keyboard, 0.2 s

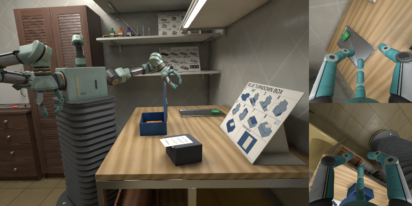R -447 168 729, 0 100 0, -10 0 99, 40, tips 0 -28 146, 24 14 147, -24 14 147. L 153 134 1275, 62 77 -13, -42 19 -89, 47, tips 0 56 147, 22 -12 147, -11 -6 146. Base. Camera 1218, -1 20 98, 100 4 0

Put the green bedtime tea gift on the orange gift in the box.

L> d41 f18 w13 e1 l1
